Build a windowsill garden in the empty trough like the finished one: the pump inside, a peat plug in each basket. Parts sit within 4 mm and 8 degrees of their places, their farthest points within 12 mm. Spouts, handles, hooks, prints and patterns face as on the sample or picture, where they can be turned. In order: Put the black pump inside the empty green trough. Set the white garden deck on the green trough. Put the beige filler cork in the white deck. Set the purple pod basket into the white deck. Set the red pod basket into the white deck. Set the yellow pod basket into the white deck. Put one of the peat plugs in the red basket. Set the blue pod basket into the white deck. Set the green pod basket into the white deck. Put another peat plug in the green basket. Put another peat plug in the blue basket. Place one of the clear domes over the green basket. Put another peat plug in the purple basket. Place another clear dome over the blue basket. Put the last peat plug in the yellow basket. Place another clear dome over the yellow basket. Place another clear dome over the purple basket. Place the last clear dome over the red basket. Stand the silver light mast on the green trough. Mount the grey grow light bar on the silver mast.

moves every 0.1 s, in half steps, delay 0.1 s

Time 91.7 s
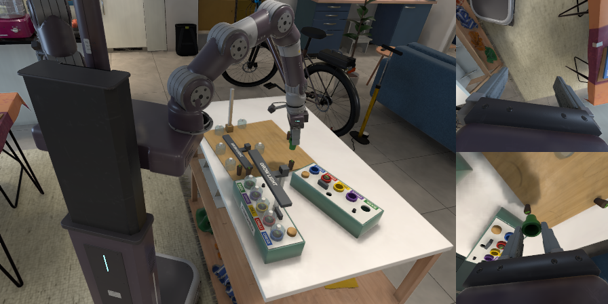C535 R584663497517599499504500600038e540549482 L337627551500600500402500521094e364525506

R582500390500506500500
R582502390498506500500
R582500392498508498500
R580502392498508498500
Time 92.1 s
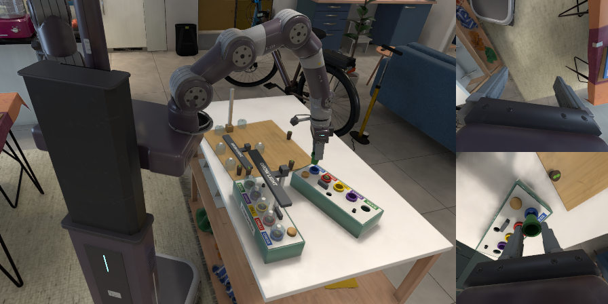C535 R599663478516599498508500600038e549552467 L337627551500600500402500521094e364525507

R580502392498506498500
R580502392498506500500
R582502392500506498500
R582506392500506498500
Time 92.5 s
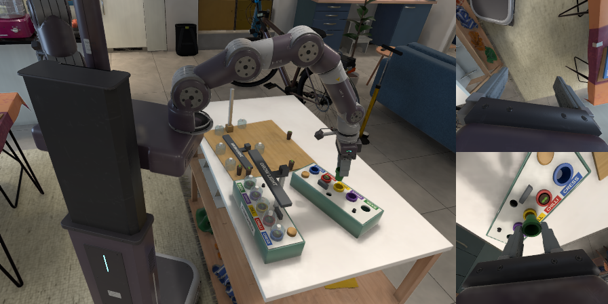C535 R616663456516599498512500599038e555561453 L337627551500600500402500521094e364525507

R575512400
R564516413498504498500
R545522436498504498500
R522530467
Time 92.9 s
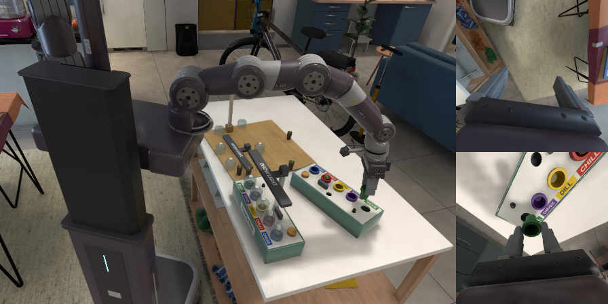C535 R629666438516599497515500599038e560576444 L337627550500600500402500521094e364525507

R507528488
hold
R498504498
hold
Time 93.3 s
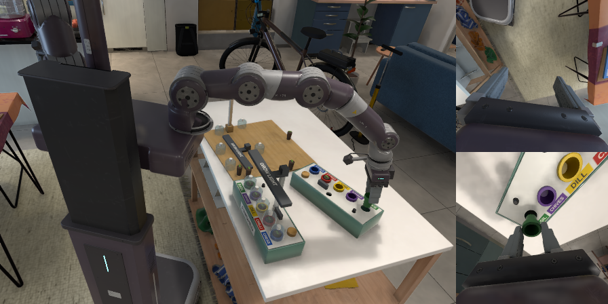C535 R630670437516599497515501599038e561580443 L337627551500600500402500521094e364525507

hold
R500512498
R500526498
R500544500
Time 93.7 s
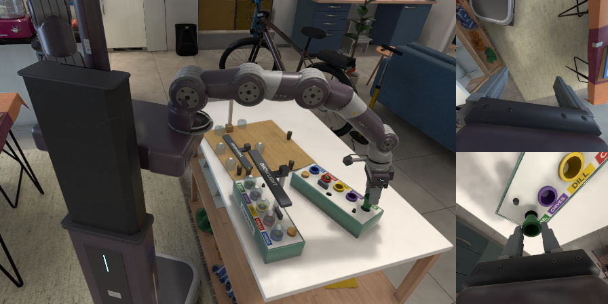C535 R630674437516599497515501599038e561582443 L337627551500600500402500521094e364525507

R500554500
R498544500
R498524498
R500508500
